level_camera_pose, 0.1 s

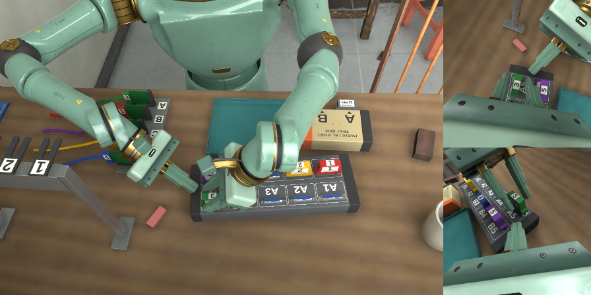R -136 667 343, 72 57 -40, -48 0 -87, 0. L -92 644 305, -60 80 -1, -2 -1 100, 33. Camera 724, -9 83 54, 99 11 0
R466667336572557460452500413000 L477661326440580499498499600033

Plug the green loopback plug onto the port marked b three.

R466671336572558461452501413000 L477664326439580499498499600030
